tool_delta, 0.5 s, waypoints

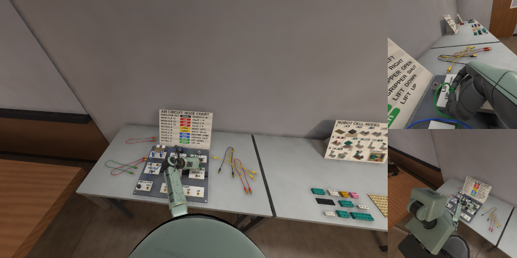R 2 838 558, 8 72 68, 98 8 -20, 0, tips 22 43 128, 26 69 132, 8 54 76, -14 51 68. Base. Head 3 44. Camera 890, 0 69 72, 100 0 0

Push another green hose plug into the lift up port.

R495500506500499500500t502513493i502487491m500499503r500499502 B500500500
